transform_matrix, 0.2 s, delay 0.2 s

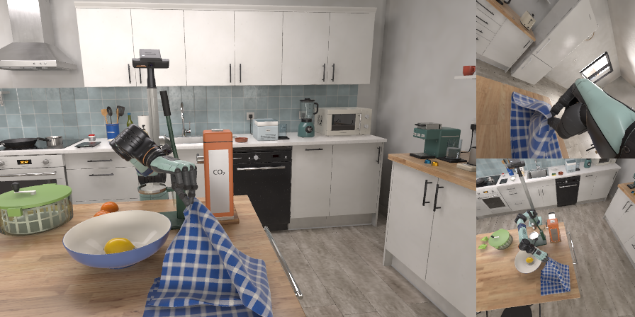R 802 210 1112, 32 28 -90, 43 81 40, 0, tips 13 31 123, 19 40 121, 6 45 63, -10 43 56, -22 42 51. Camera 1600 231 1396, -97 12 -22, 13 99 -1
matrix: -0.842 0.433 0.322 0.802 0.521 0.806 0.280 0.210 -0.139 0.404 -0.904 1.112; gripper: 0.000; thumb: 0.013 0.031 0.123; index: 0.019 0.040 0.121; middle: 0.006 0.045 0.063; ring: -0.010 0.043 0.056; little: -0.022 0.042 0.051

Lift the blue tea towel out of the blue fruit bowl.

matrix: -0.882 0.430 0.191 0.757 0.457 0.684 0.569 0.232 0.114 0.589 -0.800 1.210; thumb: 0.020 0.070 0.104; index: 0.026 0.009 0.097; ring: -0.011 0.042 0.056; little: -0.021 0.041 0.051
